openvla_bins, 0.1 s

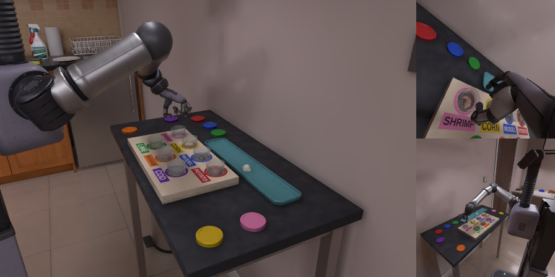R -108 -73 1144, 1 92 40, 100 -1 1, 22, tips 14 15 90, 14 63 92, 5 36 62, -8 34 55. Base. Camera 1336, -2 -92 -40

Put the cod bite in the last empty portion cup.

128 128 129 128 128 128 69 128 128 128 128 128 128 128 128 128 128 128 128 131 147 124
